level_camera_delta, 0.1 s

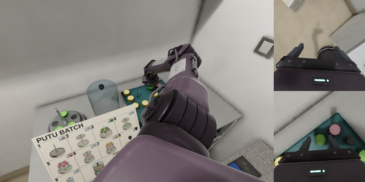R 104 682 763, 8 85 52, 99 0 -15, 60. L -567 664 -124, -10 99 4, 40 0 92, 110. Base. Head -66 45. Camera 748, 0 71 71, 100 0 0

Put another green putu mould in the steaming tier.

R500514500 B500500500
